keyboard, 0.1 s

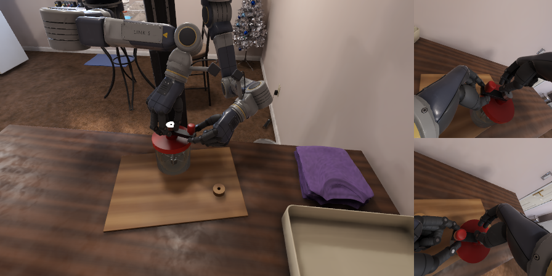R -103 381 447, 0 100 -1, -62 -1 -79, 15, tips 22 33 123, 23 60 124, 5 65 125, -10 43 56, -22 42 51. L -40 404 447, -91 41 4, 4 0 100, 11, tips 15 -29 124, 15 -65 126, 6 -45 63, -10 -43 56, -22 -42 51. Base. Camera 556, 0 68 73, 100 0 0

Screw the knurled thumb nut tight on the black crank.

R> z17 thumb 0 -4 0 index 0 4 1 middle 0 3 0 ring 0 0 1 little 0 0 1 L> z5 thumb 0 4 0 index 0 -4 0 middle 0 1 2 ring 0 0 1 little 0 0 1
